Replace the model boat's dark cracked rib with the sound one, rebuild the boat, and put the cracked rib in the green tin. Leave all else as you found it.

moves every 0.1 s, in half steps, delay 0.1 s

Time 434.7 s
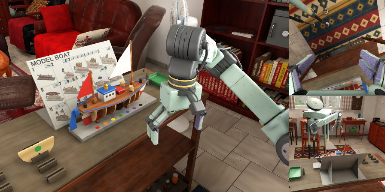C531 R525603370500600500407500463120e567580440

hold
B500502500
B500506500
B500512500
B501518500
B501524500
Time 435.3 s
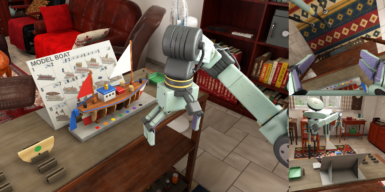C531 R522603369500600500407500463120e565580439

B501529501
B501533501
B501537500
B501539500
B501540501
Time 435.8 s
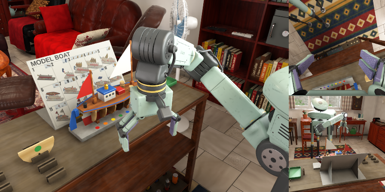C531 R504603362500600500407500463120e546580432

B501542501
B501542500
B501541500
B501539501
B501536501
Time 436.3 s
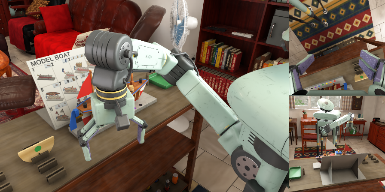C531 R483603354500600500407500463120e525580424

B501532500
B501528500
B501523500
B501518500
B500511500
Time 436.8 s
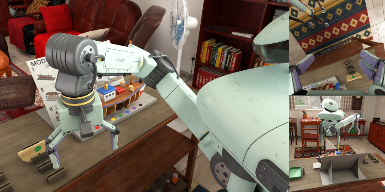C531 R470603349500600500407500463120e513580420

B500505500
hold
hold
hold
hold
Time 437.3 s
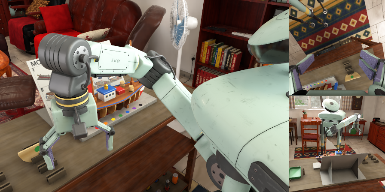C531 R468603349500600500407500463120e510580419

R502498514498514501500
R502496532496530500460
R505494550494546500460
R505494561492558501460
R505494567490562502460
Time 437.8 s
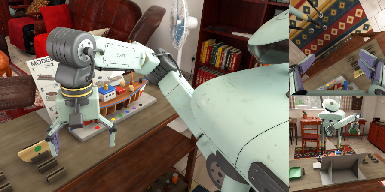C531 R469602358499600496400498494109e519579426

R506492569488564503460
R504492569488564503460
R503494568488564507460
R501494566487564512460
R500492569486562514460
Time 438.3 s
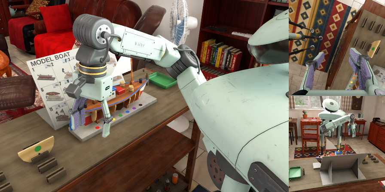C531 R470600377488598487415496552064e540580437

R498492570485560517460
R495494569485558521500
R495492567484558526500
R495492567485558528500
R493492569487558531500e581526513
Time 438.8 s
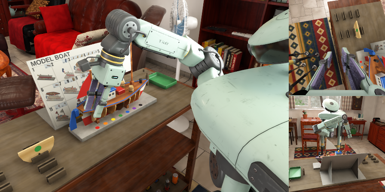C531 R469598395460591488457493590024e562584443

R492494570489556532500
R492492570493552535500
R492492570496552538500
R492492570502550542500
R490492571507548545500
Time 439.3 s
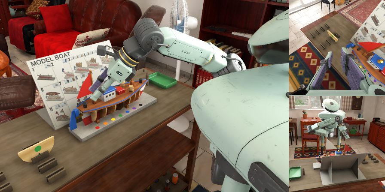C531 R467596413433574507503494600024e579589444

R490492571512546547500e556514490
R490492571518544549500e543518494
R491492568519542548500e525518498
R490490566519540548500e504518505
R489490565521540547500e482522514
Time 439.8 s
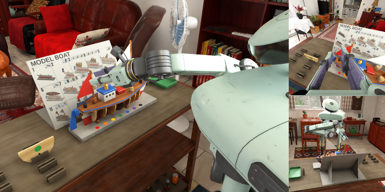C531 R464593433419533549549493587024e593594442

R492492559520538544500
R493492548515532537500
R496494532510522526500
R498498516507512512500
hold
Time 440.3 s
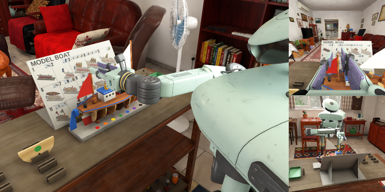C531 R463592444428504569569500572024e585600446

hold
R500500500500502500500
hold
hold
hold
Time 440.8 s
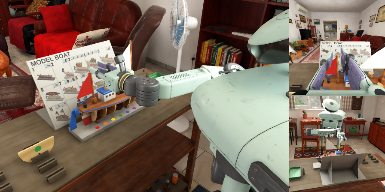C531 R463592444429504570570500571024e584600446

R500508500e502506499
R500520500e502518499
R500534500e502532499
R500546500e500544500
R500554500e501552502
R498554501e501552502
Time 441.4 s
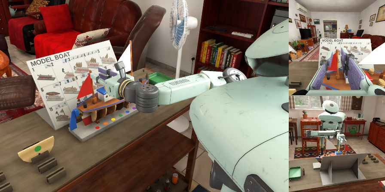C531 R463599444429504570570500571024e584606446

R498552501e501548502
R500544500e500544500
R502540499e502542499
R500542500e502544499
R500546500e500546500
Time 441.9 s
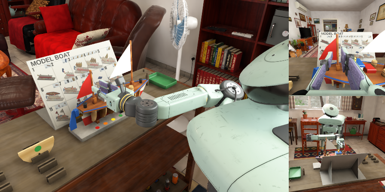C531 R463613444429504570570500571024e585621446

R500546500e500546500
R500544500e500546500
R500538500e500542500
R500530500e501534497
R500514500
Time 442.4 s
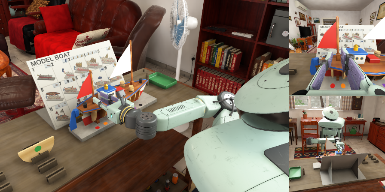C531 R463624444429504570570500571024e584631446

hold
hold
hold
hold
R492506512
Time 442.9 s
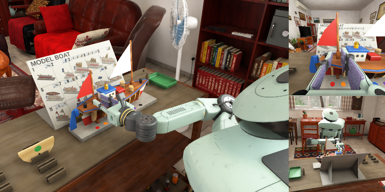C531 R463626444429504570570500571024e585633446

R486512523500498500500
R480512530
R478506526
R477504522
R481502518
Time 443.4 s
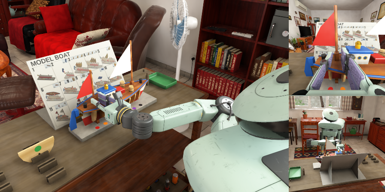C531 R458628450428504569569500572024e582636447

R489500511
R497500503500500500487
hold
hold
hold
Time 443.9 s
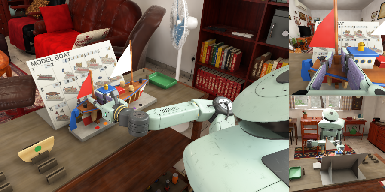C531 R456628452428504569569500572018e582637447

hold
hold
R500498500
R500482500e501488497
R500464500e500474494
R500452496498500501500e499468492
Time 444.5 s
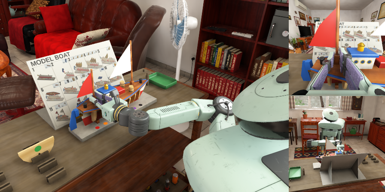C531 R456625452428504569569500572014e582634447

R500452489496500495500
R495472467485500484500
R493494440474500474500
R493506419464502465500e434448490
R493514408460500460500e410462491
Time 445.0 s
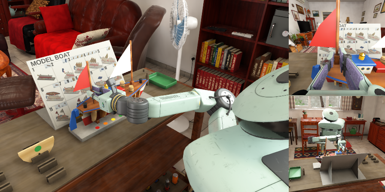C531 R455618445429518568569500572014e578624444

R492520404459500456500e406462486
R491522409459500456500
R492530417459500456500
R491542428459500456500
R489558442457500457500
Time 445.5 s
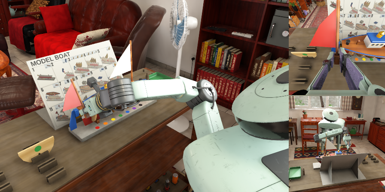C531 R453623421446566552570500572014e555614440

R490570452457500457500
R488576460459500456500e436518491
R490578463459500456500
R493578473460500460500
R497578482464500463500
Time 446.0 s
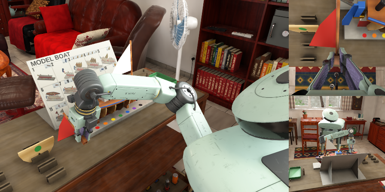C531 R451641408480596520570500572014e536616437

R498568490470500469500e467536503
R500548496478500479500e481522501
R502526499487500490500
hold
hold
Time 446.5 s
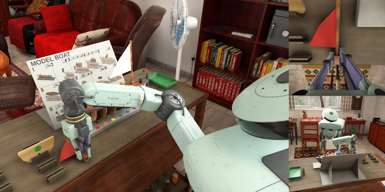C531 R450657405504600495570501572014e528625437

hold
hold
hold
R500504500
R500510500
R500512500
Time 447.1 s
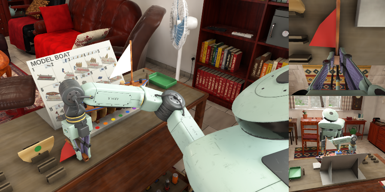C531 R450657405504600495570501572014e529625437

R500512500
R500510500
R500500500
hold
hold
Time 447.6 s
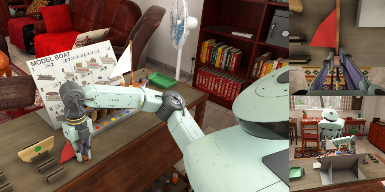C531 R450658405504600496570500572014e529625438

hold
hold
hold
R501500502500500500510
hold
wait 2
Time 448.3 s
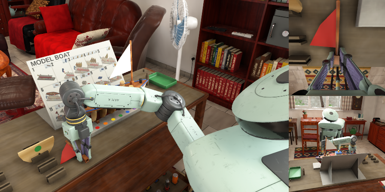C531 R450658406504600495570501572018e529626438

R500496500503500501500
R500478500509500507500
R501456502516500517500
R503432507526500526500
R509422516530500531500
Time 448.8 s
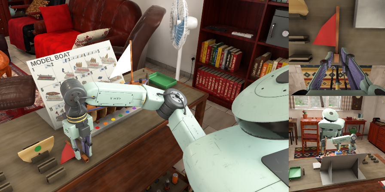C531 R450652406495600504570501572024e533619437

R528422532533500534500
R545436553532500532500e592476515
R559448567530500531500e603496521
R566456573526500528500e610510522
R569458576526500528500e615518518
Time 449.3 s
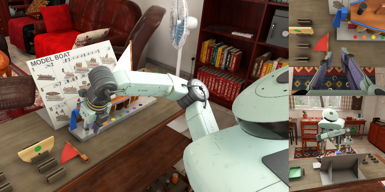C531 R461634418466588532570500572024e558614440

R567462575528500526500e609528514
R567464576528502527500e610540510
R569466580528502527500
R566470583528500527500
R562476585526500528500
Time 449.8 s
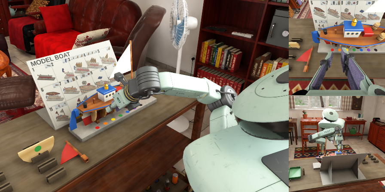C531 R480624439446566552570500572024e588626443

R562482589527500530500
R559486593529500529500
R556490592529500529500
R553494593529502529500
R544494594530502531500
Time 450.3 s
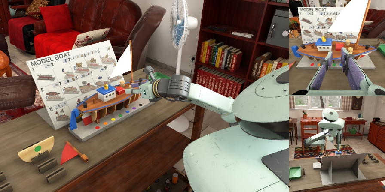C531 R496620464432533565569500572024e611654438

R531494589529500529500
R513494570522500523500
R502494547517500517500
R496498521
hold
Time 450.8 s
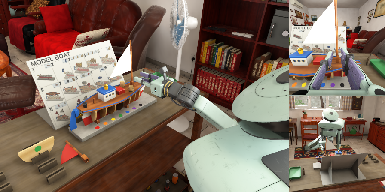C531 R501618482428504569569500572024e613675434

hold
hold
hold
R487504512501500502500
R474508521499502503500
R470510527
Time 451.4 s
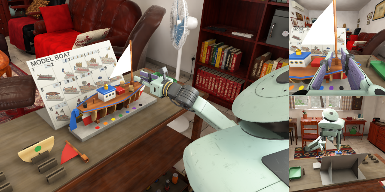C531 R499619484428504570570500572024e610676436

R471504525
R476500525
R478502520
R487502512
R497500503501500502476
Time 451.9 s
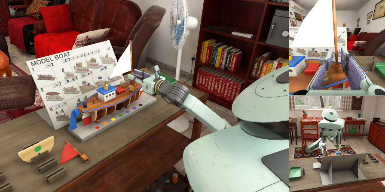C531 R493620490429504570570501571024e605675439

hold
hold
hold
hold
hold
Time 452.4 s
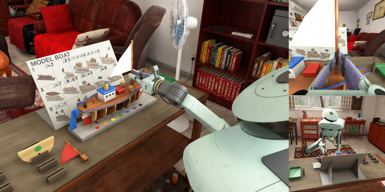C531 R492620490429503570570501571007e605676439

hold
hold
R499498498
R499482498
R499464498
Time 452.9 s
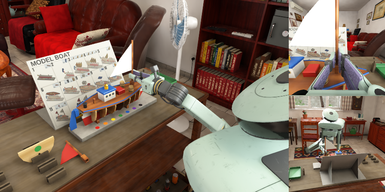C531 R492619490429503570570501571006e605675439

R502454499499500498500
R506452500497502497500
R527468504489512494500
R551486508478522489500
R569502511469532482500
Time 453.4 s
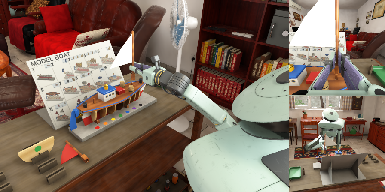C531 R496610491433510574574502567006e605662441

R578508512466536479500
R584512511463538478500
R587514512461538477500
R582516512461538479500
R576520512463540483500e500424485
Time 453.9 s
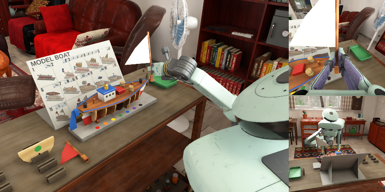C531 R518612494464545581592504539006e609641438

R566530514462542487500e505414474
R555536514463542493500e506412467
R550540517465544499500e494436479
R546542518464546502500e481460495
R541546516464544502500e477462496
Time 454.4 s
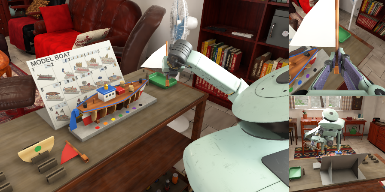C531 R534621498498573568600505498006e608623433

R540546514466542501500e478470498
R538552513463538504500e477486507
R528562510458532508500e480494508
R517570504457520511500e484510513
R508574499458508513500e489522515
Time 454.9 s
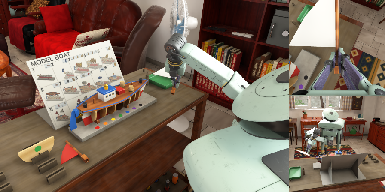C531 R543636501513593535593501463006e602620434

R502580499457502515500e491526516
R499574498457500517500e494522511
R499560496465500516500e494518511
R499546498475500512500e494520511
R499524498487500505500e496512506
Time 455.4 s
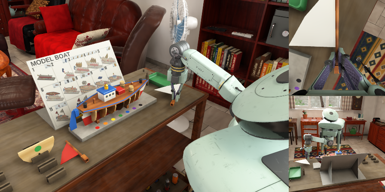C531 R543655500500600499592500461006e600626438

R500508500
hold
hold
hold
R500502500
R500506500
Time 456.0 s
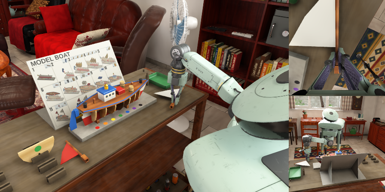C531 R543657500498600495592500461006e600626438

R500510500
R500512500e507498495
R500512500e506492493
R500510500e504490494
R500500500e499504503
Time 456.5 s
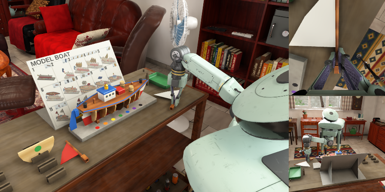C531 R543659500498600496592500461006e601626438

hold
hold
hold
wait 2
R500500500500500500512
hold
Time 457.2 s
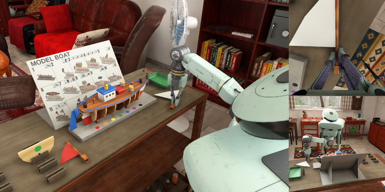C531 R543659500498600495592500461007e600626438

hold
hold
hold
hold
R500500500
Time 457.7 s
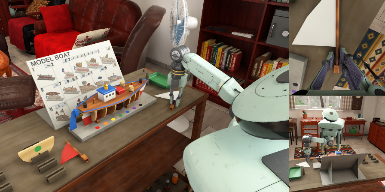C531 R543659500499600496592500461018e600626438

R500492500e500492500
R500478500e502478499
R500462500e502462499
R500452500e500454500
R500444500e497450499
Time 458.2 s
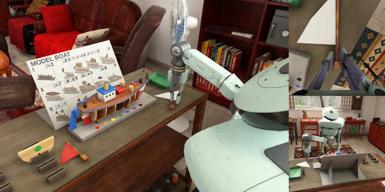C531 R544651500498600495592500461019e600619438

R500446500e497450499
R500454500e500454500
R500456500e500456500
R500456500e500458500
R500456500e500458500
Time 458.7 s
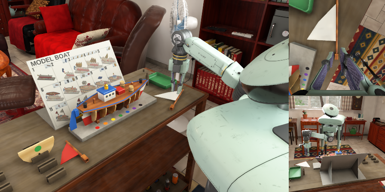C531 R543638500498600495592500461019e600606438

R500458500e500456500
R500460500e502458499
R500458500e502456499
R500460500e502458499
R500466500e504462500
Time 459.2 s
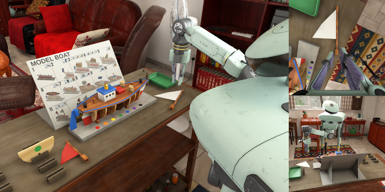C531 R543626500498600495592500461019e600594438

R500478500e503474501
Re502490499
hold
hold
hold
